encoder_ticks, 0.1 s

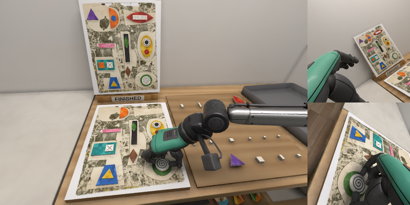R joints 111 62 -112 127 95 -41 -12, 398 -85 23, -1 0 -100, 29 96 0, 22, tips 17 20 107, 17 72 108, 6 43 68, -10 41 61, -21 40 56. L joints 121 129 -80 130 137 -51 -24, 356 363 303, 49 -45 -75, -73 26 -64, 96, tips 15 12 123, 21 -106 124, 4 -106 125, -13 -107 122, -28 -104 102. Torso joints 207. Base. Head -9 26. Camera 167 -14 421, 80 -14 -58, -15 -99 3
3314,2752,771,3497,3127,1582,1908,22,17,20,107,17,72,108,6,43,68,-10,41,61,-21,40,56,3427,3520,1137,3525,3606,1469,1778,96,15,12,123,21,-106,124,4,-106,125,-13,-107,122,-28,-104,102,207,0,0,2048,1947,2344

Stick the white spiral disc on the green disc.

3303,2748,766,3495,3111,1594,1913,19,16,21,106,17,69,107,6,43,69,-10,41,61,-21,40,56,3428,3520,1136,3525,3606,1468,1777,96,15,12,123,21,-106,124,4,-106,125,-13,-107,122,-28,-104,102,207,0,0,2048,1947,2344
